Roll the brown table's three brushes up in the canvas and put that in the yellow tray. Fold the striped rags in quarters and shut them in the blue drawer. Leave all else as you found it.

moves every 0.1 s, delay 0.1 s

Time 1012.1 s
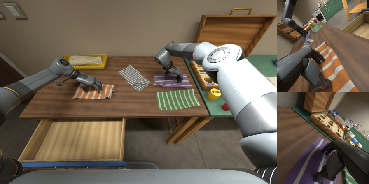C552 R563638389500600500600500500074t517501623i528591625m506592624r483592621e564549315 L425638361500600500400500498066t517495624i527412625m506412625r484412621e388569283 E500552

R504503501i499495500m500495500r500496500 L503504500i499505500m500505500
R504503500t500506500i500495500m500495500r500495500 L503504500t500496500i500505500m500505500r500505500
R504503500i500495500m500495500 L503504500t500495500i500505500m500505500r500505500
R504503500t500506500i500495500m500495500r500495500 L503504500i500505500m500505500r500505500
R503504500t500506500i500495500m500495500r500495500 L503504501t500495500i500505500m500505500r500505500
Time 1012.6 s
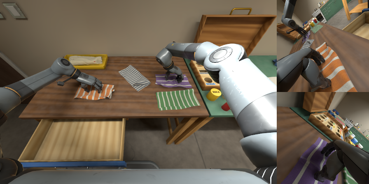C552 R565637389500600500600500500061t516507623i527583625m506585624r484585621e565549314 L427638361500600500400500498055t516490624i527419625m506419624r484420621e388569283 E500552

R503503501t500506500i500495500m500495500r500495500 L503504501t501495500i500505500m500505500r500505500
R504503501i500495500m500496500r500495500 L502504500i500505500m500505500r500505500
R504504501t501505500i500495500m500496500r500495500 L502504500t500495500i500505500m500505500r500505500
R504504500t501505500i500495500m500496500r500495500 L502505501t500495500i500505500m500505500r501506500
R504504500t501505500i500495500m500496500r500495500 L503505501t500495500m500505500r501506500
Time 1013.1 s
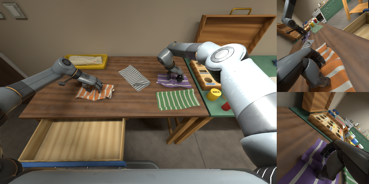C552 R566637389500600501600500500050t516511623i526577625m506578624r485577621e566549314 L428638361500600500400500498044t516486624i526425625m506427624r485428621e389569283 E500552

R503504501t500505500i500495500m500496500r500495500 L502504500t500495500i500505500m500505500r501506500
R503504501t500505500i500495500m500496500r500495500 L503505500t501494500i500504500m500505500r501506500
R504504500t500505500i500495500m500496501r500495500 L503505501t501494500i500504500m500505500r501506500
R503504500t500505500i500495500m500496501r500494500 Lt501494500i500504500m500505500r501506500
R503504501t500505500i500495500m500496500r500495500 L502505500t500494500i500504500m500505500r501506500
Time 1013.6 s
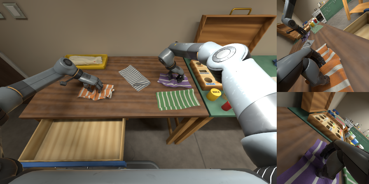C552 R568637389500600501600500500039t517516623i526570625m506571624r485569621e567549314 L430638361500600500400500498032t516481624i525431624m506434624r486437621e389569284 E500552

R504504501t500506500i500495500m500495500r500494500 L503505500t500494500i500504500m500505500r501506500
R504504500i500495500m500495500r500494500 L503505501t500493500i500504500m500505500r501506499
R504504500t501506500i500495500m500495500r501494500 L503505501t501493500i500504500m500505500r501506499
R504504500t500506500i499495500m500495500r501494500 L503505500t501492499i500504500m500505500r501506500
R504504500t500506500i499494500m500495500r501494500 L503505500t501492499i500504500m500505500
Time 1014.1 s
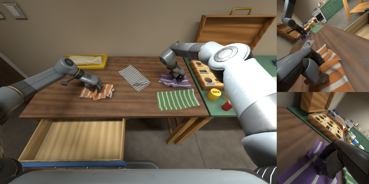C552 R570637389500600501600500500027t517520624i525563625m506564624r486560621e568549314 L431638361500600500400500498019t516475624i525437624m506442624r487447621e389569284 E500552

R504504500t500506500i499494500m500495500r501494500 L503505501t501493499i500504500m500505500r500505500
R504504500t500507500i499494500m500495500r501494500 L502504501t500495500i500504500m500505500
Rt501507500i499494500m500495500r501494499 L501504500t500495500i500503500m500505500
Rt501508500i499493500m500495500r501494499 Lt500495500i500503500m500505500
Rt501508500i499493499m500495500 Lt500494500i500504500m500504500
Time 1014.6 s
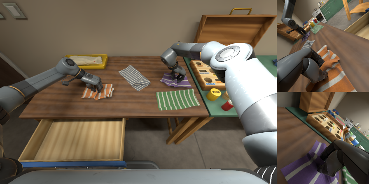C552 R571637389500600501600500500013t516527624i524555626m506557625r487551621e569548314 L433638361500600500400500498005t516468624i524443624m506449625r487452621e389569284 E500552

Rt500509499i499493498m500495500r500498500 Lt501498500
R500505501t500504499m500495500 L499505500i500505500
Ri500497499m500494500 Li500505500m500501499
Rt501510498i500497499m500498499 Li499505499
Rt502521494i499491497m500497497 Lt501494499i500503499
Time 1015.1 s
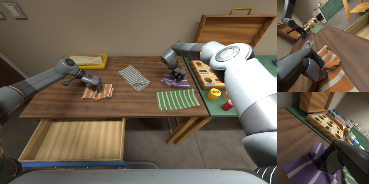C552 R571637389500600501600500500005t516529624i524550625m506550625r487548621e568548314 L432638361500600500400500498003t516468624i524447625m506451625r487453621e389569284 E500552

Rt504531489i499485494m500494496 Lt502484495i499506497m500504498
Rt504533487i499483492m500493496 Lt503474491i499512495m500507497
Lt504468486i499516492m500510495
Rm500492496
hold
R502504500t505532487i499482492 L500505501
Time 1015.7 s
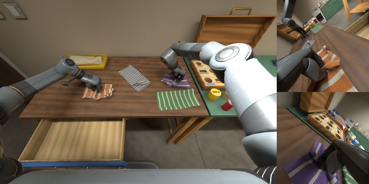C552 R571637389500600501600500500001t516533624i524550625m506551624r487549621e569549314 L433638361500600500400500498000t516465624i524448624m506450625r487452621e389569284 E500552

L500504501
R502502500 L500502501
R501499500t505533486m500491496 L499499501
R500494501 L499495501
R499489501 L499490500
R498486500 L498486499
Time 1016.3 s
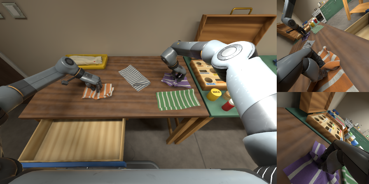C552 R571634388500600500600500500001t516532624i524549625m506550625r487549622e569546313 L432635360500600500400500498000t516465624i524448624m506450625r487452621e388568283 E500552

R498484499i499482491 L497484499
R497482500 L496482499
R496480500 L496480499
R495479499 L495479499
R494477499 L495477499
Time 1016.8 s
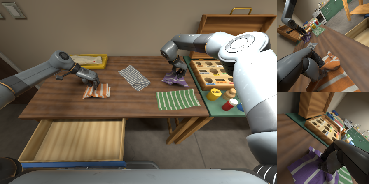C552 R569625388500600500600500500001t516533624i524550625m506551625r487549622e571539312 L430626360500600500400500498000t516465624i524448624m506450625r487452621e386563281 E500552

R494476498 L495476499
R494476498 L493475498
R494476498 L493477497
R493478497 L493478497
R492480496 L493479497
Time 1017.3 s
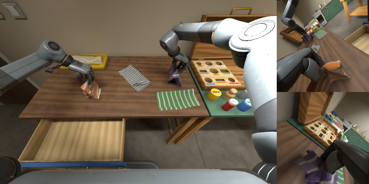C552 R565612387500600500600500500001t516533624i524550625m506551625r487549622e572531311 L426613359500600500400500498000t516465624i524448624m506450625r487452621e384558279 E500552

R492481495e497486498 L493480495
R491482492 L492482492
R491483489 L491482489
R490483486 L491482487
R490484486 L492484486
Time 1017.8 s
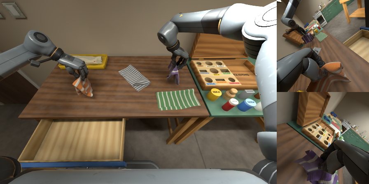C552 R560602382500600500600500500001t516533624i524550625m506551625r487549622e572523308 L422602355500600500400500498000t516465624i524448624m506450625r487452621e380552274 E500552

R493489488 L494488489
R495493492 L496492493
R497497496 L498496497
R499499499
hold
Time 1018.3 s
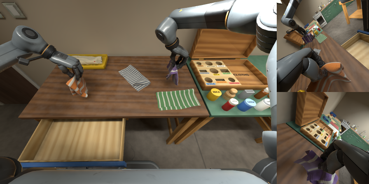C552 R558598379500600500600500500001t516533624i524550625m506551625r487549622e574519307 L420598351500600500400500498000t516465624i524448624m506450625r487452621e379549271 E500552

hold
hold
hold
R499500501
hold
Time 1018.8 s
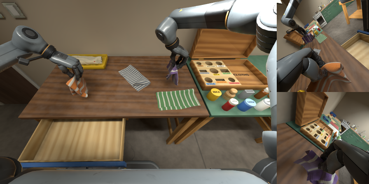C552 R558598379500600500600500500001t516533624i524550625m506551625r487549622e573519307 L420598351500600500400500498000t516465624i524448624m506450625r487452621e379549271 E500552

R500500500
hold
L500500499
hold
hold
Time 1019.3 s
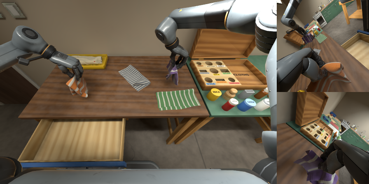C552 R557598379500600500600500500001t516533624i524550625m506551625r487549622e573519307 L420598351500600500400500498000t516465624i524448624m506450625r487452621e379549271 E500552

hold
hold
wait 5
Re506507501
Re511515503
R500501500e513518502
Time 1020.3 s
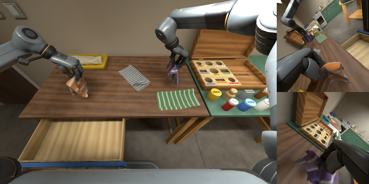C552 R557598379500600500600500500001t516533624i524550625m506551625r487549622e576523307 L420598351500600500400500498000t516465624i524448624m506450625r487452621e379549271 E500552

Re511518502
R501501499e510517502
Re510517501 L500499500
R499500499e508517501
R494500494e506511500 L498500498
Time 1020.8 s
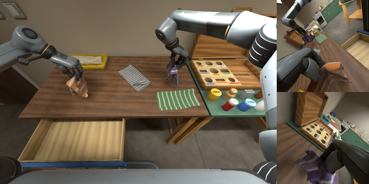C552 R558598379500600500600500501001t516533624i524550625m506551625r487549622e581532308 L420598351500600500400500498000t516465624i524448624m506450625r487452621e379549271 E500552

R489499488500500501500 L495500496
R483498481 L492499493501501501500
R479498476500501502500 L491498492
R478498474500501503500 L491498492500500501500
R478499475e501494498 L491499492
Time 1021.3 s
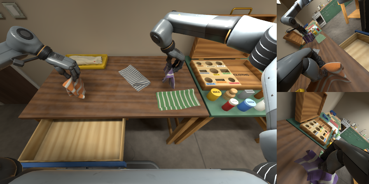C552 R547598367497600500600503500001t516533624i524550625m506551625r487549622e584532307 L416598348498600500400498498000t516465624i524448624m506450625r487452621e377547267 E500552

R478499476499500502500e499494499 L491500492
R477499476499500502500e499496499 L491499492500500501500
R477499475500500503500 L491499492
R477499475 L491499492500501501500
R477499476499500502500 L491499491500501501500
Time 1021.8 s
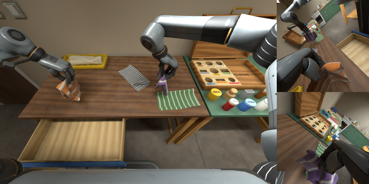C552 R536597355494600501600506500001t516533624i524550625m506551625r487549622e583530307 L411597344497600500400497499000t516465624i524448624m506450625r487452621e376544263 E500552

R477500477499500503500 L492499492499500501500
R477500477 L491500492499500501500
R477500477500500502500 L491500492500500501500
R476500477500500503500 L491499492500500501500
R476500477 L491499491500500501500
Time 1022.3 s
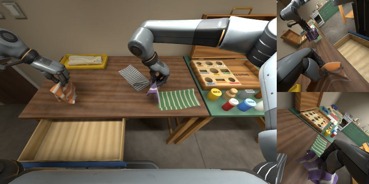C552 R522597342489599500599511500001t516533624i524549625m506551625r487549622e579530308 L406597339495600500400495499000t516465624i524448624m506450625r487452621e375541258 E500552

R476500477499500502500 L491499491500501501500
R475500477499499503500 L491500492
R476500478500500504500 L491500492500500501500
R476501477500500504500 L491500492500500502500
R476501476500500505500 L492500491
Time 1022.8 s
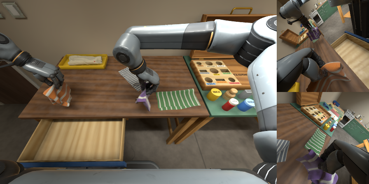C552 R509597330484599500599516500001t516533624i524549625m506551625r487549622e573532311 L401597335493600500400493500000t516465624i524448624m506450625r487452621e375537254 E500552

R476502476500500505500 L492500491500500501500
R476503476499500505500 L491499491500500501500
R476503477499500505500 L491500492500500501500
R476504477500500505500 L491500492500500501500
R475505477500500505500 L492500491500500501500
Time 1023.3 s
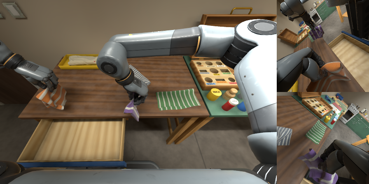C552 R495599317475597500597525500001t516533624i524549625m506551625r487549622e566534313 L396597330491600500400491500000t516465624i524448624m506450625r487452621e375533249 E500552

R475505478500500505500 L492500491500500501500
R475505479500500505500 L492500491500500501500
R474505480499500505500 L491500492
R474506481499500505500 L491500491500500501500
R474506484500500505500 L491500491500500502500
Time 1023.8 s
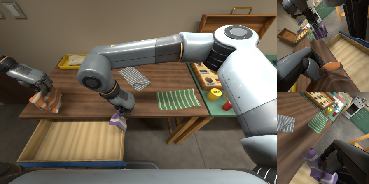C552 R480602306467594500594533500001t516533624i524549625m506551625r487549622e555538314 L391597325490599500401490500000t516465624i524448624m506450625r487452621e376528246 E500552

R474506486500500505500 L492500491
R473507487500499505500 L492500492
R472508488500499505500 L492500492500500501500
R471510489500500506500 L491501491
R471511489500500506500 L491501491499500501500
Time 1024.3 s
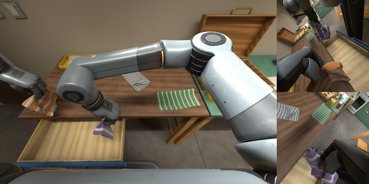C552 R464606299458591500591542500001t516533624i524549624m506550625r487549622e543542314 L386597320488599500401488500000t516465624i524448624m506450625r487452621e378524242 E500552

R471512490500500505500 L492500491499500501500
R471513491500500505500 L492500491500500502500
R471514492500500506500 L492500491
R471515493500500506500 L492500491500500501500
R472515495500500505500 L492501491500500501500
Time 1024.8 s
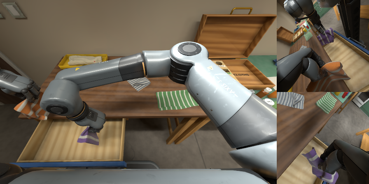C552 R448613295450587500587550500001t516533624i524549624m506550625r487549622e531547311 L382597316485599500401485500000t516465624i524448624m506450625r487452621e379520240 E500552

R473516497500500505500 L492501491500500501500
R474518498500500504500 L492500491500500501500
R476520498500500504500 L492500491500500501500
R476521498500500504500 L492501491500500501500
R477521498500500504500 L493501491500500501500
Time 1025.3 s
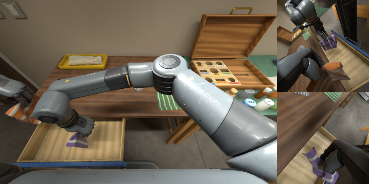C552 R433624294444583500583556500001t516533624i524549624m506550625r487549622e520553306 L377598311484599500401484500000t516465624i524449624m506450625r487452621e381517237 E500552

R482518499 L494501493
R488513499500500502500e489503493 L496500496500500501500
Re494497497 L498500498
R500501500
hold
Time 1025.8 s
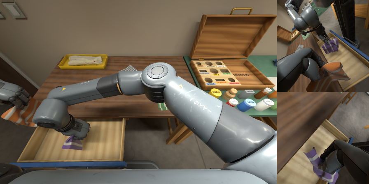C552 R427630294441581500581559500001t516533624i524549624m506550625r487549622e516556303 L375599309483598500402483499000t516465624i524449624m506450625r487452621e382515236 E500552

L501499500
hold
hold
R500500500
L501499500
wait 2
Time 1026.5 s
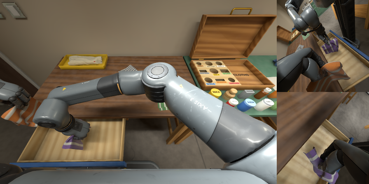C552 R427630294441581500581559500001t516533624i524549624m506550625r487549622e516556303 L375598309483598500402483499000t516465624i524449624m506450625r487452621e382515236 E500552

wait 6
Re502510500
Re505516500
R500501499e504515499
R500504500e501512498
R500508500e498511497
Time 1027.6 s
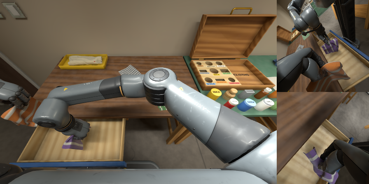C552 R427630293441581499581559500001t516533624i524549624m506550625r487549622e517562302 L375598309483598500402483499000t516465624i524449624m506450625r487452621e382515236 E500552

R500512500501500499500
R500513500
R501512500500500499500
R503511500
R507510500500500499500
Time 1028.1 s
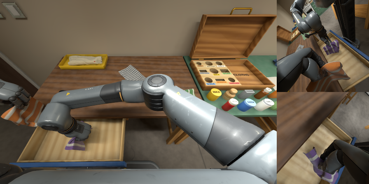C552 R427637294443582500582557500001t516533624i524549624m506550625r487549622e516565301 L375598309483598500402483499000t516465624i524449624m506450625r487452621e382515236 E500552

R510508500e504498504
R512507500500500499500
R513507500500500498500
R513506500500500498500
R512505500500500498500
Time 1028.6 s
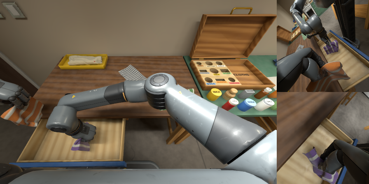C552 R433641294445583500583555500001t516533624i524549624m506550625r487549622e519565303 L375598309483598500402483500000t516465624i524449624m506450625r487452621e382515236 E500552

R512505501500500498500
R512506500499500498500
R511507500499500497500e506507501
R511507500500500497500e506509500
R511507500501500497500
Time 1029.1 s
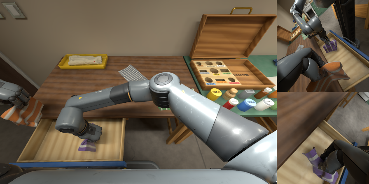C552 R439645294449586499586551500001t516533624i524549624m506550625r487549622e523567304 L375598309483598500402483499000t516465624i524449624m506450625r487452621e382515236 E500552

R510508500500500497500
R510508500500500497500
R509507500500500498500
R507506500500500499500
R504504500500500499500
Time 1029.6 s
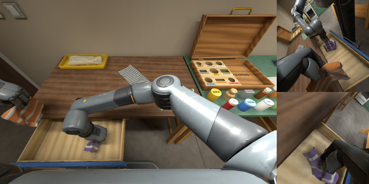C552 R445649294453588500588547500001t516533624i524549624m506550625r487549622e525569304 L375598309483598500402483500000t516465624i524449624m506450625r487452621e382515236 E500552

hold
hold
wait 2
R501500500
hold
hold
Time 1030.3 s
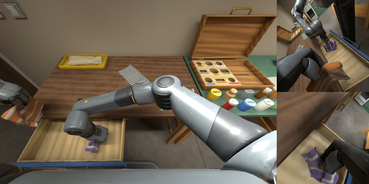C552 R446650294453588500588547500001t516533624i524549624m506550625r487549622e525569304 L375598309483598500402483499000t516465624i524449624m506450625r487452621e382515236 E500552

R502502500500500499500
R504504500
R506506500500500498500
R507508500500500497500e501508498
R507509500500500496500e502510497
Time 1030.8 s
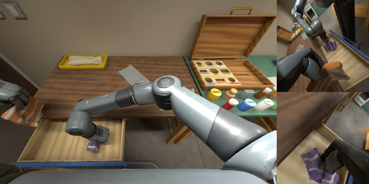C552 R448652294456590500590544500001t516533624i524549624m506550625r487549622e525571304 L375598309483598500402483499000t516465624i524449624m506450625r487452621e382515236 E500552

R507509500500500496500e502512496
R508509500500500496500e503509497
R508509500500500497500e502509497
R507509500501500497500e502511496
R507509500501500497500e501510496
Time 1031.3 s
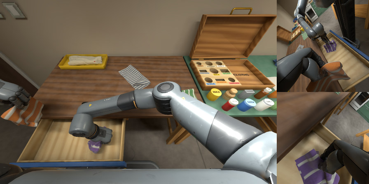C552 R452657294462592500592538500001t516533624i524549625m506550625r487549622e526577302 L375598309483598500402483499000t516465624i524449624m506450625r487452621e382515236 E500552

R507510500500500497500e501509496
R507510500500500497500e502509496
R507510500500500497500e502510496
R507509500500500497500e502510496
R505507500e502507497
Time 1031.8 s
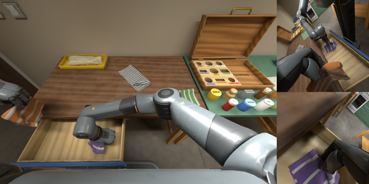C552 R456663294467594500594533500001t516533624i524549625m506551625r487549622e527582300 L375598309483598500402483500000t516465624i524449624m506450625r487452621e382515236 E500552

R504506500500500498500e501507496
hold
hold
hold
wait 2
R498495499
